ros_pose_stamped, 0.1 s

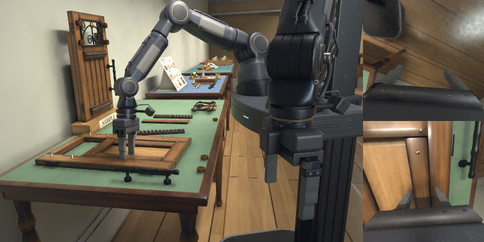R 574 5 31, 7 17 -98, 39 90 18, 56. L 282 521 133, 0 0 -100, 0 100 0, 110. Base. Camera 517 934 385, -14 -96 -26, -99 15 -4
right_pose: {position: {x: 0.5736, y: 0.0046, z: 0.0312}, orientation: {x: 0.200, y: 0.975, z: 0.091, w: 0.015}}
right_gripper: {position: 0.0560}
left_pose: {position: {x: 0.2821, y: 0.5209, z: 0.1329}, orientation: {x: 0.000, y: -1.000, z: 0.001, w: 0.001}}
left_gripper: {position: 0.1100}
base: {forward: 0.0000, left: 0.0000, turn_left: 0.000}

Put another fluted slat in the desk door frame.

right_pose: {position: {x: 0.5730, y: 0.0038, z: 0.0333}, orientation: {x: 0.200, y: 0.975, z: 0.091, w: 0.015}}
left_pose: {position: {x: 0.2821, y: 0.5208, z: 0.1329}, orientation: {x: 0.000, y: -1.000, z: 0.000, w: 0.000}}
base: {forward: 0.0000, left: 0.0001, turn_left: 0.000}
